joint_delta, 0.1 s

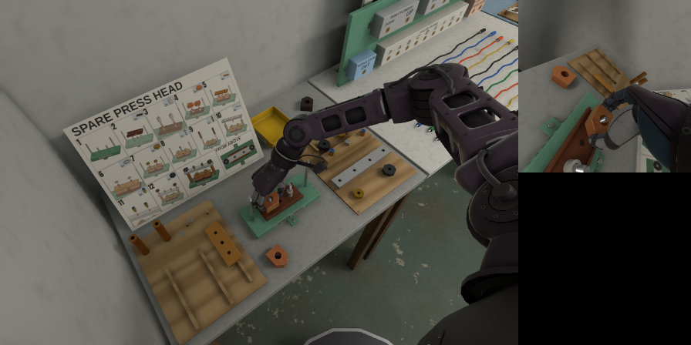R joints 31 71 -61 90 108 -40 -64, 413 -313 61, 0 -1 -100, 52 85 -1, 43, tips 13 11 105, 20 67 106, 6 67 105, -9 36 47, -18 35 42. Torso joints 761. Base. Camera 248 50 741, 27 -51 -81, -92 -39 -6

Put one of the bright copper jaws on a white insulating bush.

R497494501490503499490485t501520496i499490499m500491497r500500500l500500500 B500500500
